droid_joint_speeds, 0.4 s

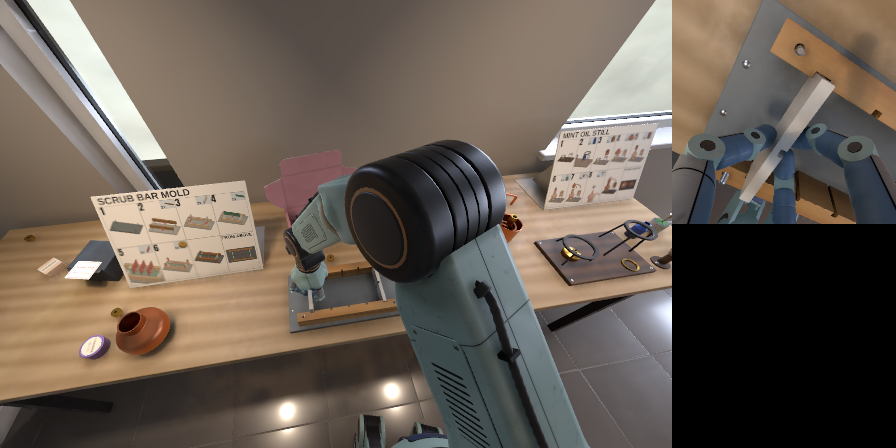R joints -41 38 104 -6 33 118, 352 335 67, -2 2 -100, 31 -95 -3, 11, tips 0 -16 146, 11 7 145, -10 6 145. Torso joints 280. Base. Head 8 50. Camera 49 221 746, 64 9 -77, 14 -99 0

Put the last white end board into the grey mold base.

[0.00, 0.05, -0.01, -0.01, -0.04, 0.00, 1.00, 0.000, 0.000, 0.000, 0.000, 0.000, 0.000, 0.000, 0.000, 0.000, 0.000, 0.000, 0.000, 0.000, 0.00, 0.00]
